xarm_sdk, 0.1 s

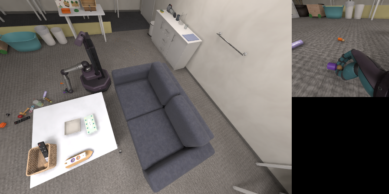R 592 -31 39, 59 -13 -80, -11 -99 8, 14, tips 15 33 124, 23 61 125, 6 63 126, -10 41 56, -21 40 51. Base. Camera -36 1456 1864, -35 -35 -87, -86 48 16
arm.set_servo_cartesian([592.3, -30.5, 38.9, 174.4, -36.6, -3.2])
arm.set_gripper_position(122)
arm.move_thumb(15.4, 33.2, 124.4)
arm.move_index(23.4, 60.9, 125.0)
arm.move_middle(5.8, 63.1, 125.7)
arm.move_ring(-10.2, 41.3, 56.4)
arm.move_little(-21.4, 40.4, 51.4)
base.move(0.0, 0.0, 0.0)

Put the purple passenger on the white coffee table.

arm.set_servo_cartesian([597.8, -4.6, 69.7, 166.0, -32.6, 10.9])
arm.set_gripper_position(0)
arm.move_thumb(16.4, 42.6, 122.1)
arm.move_index(22.7, 57.8, 123.9)
arm.move_middle(6.3, 57.3, 123.6)
arm.move_ring(-10.1, 43.2, 55.7)
arm.move_little(-20.9, 40.4, 51.3)
